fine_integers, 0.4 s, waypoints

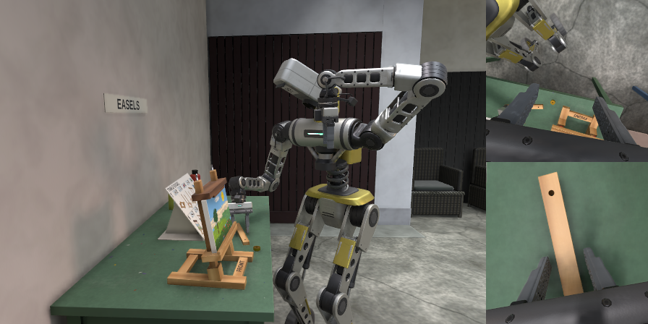R 330 -226 702, 18 29 -94, 86 -51 1, 48. L 270 165 1103, -9 -3 -99, 73 67 -9, 78. Base. Camera 1212 782 1198, -66 -74 -14, -74 67 -1
32957,-22563,70165,-25572,-14499,-4546,4778,27021,16464,110296,-12349,-28059,1030,7795,0,0,0

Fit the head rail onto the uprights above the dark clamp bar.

32957,-22563,70365,-25472,-14680,-4508,19,27016,16452,110298,-12348,-28048,1014,7795,2,3,-3
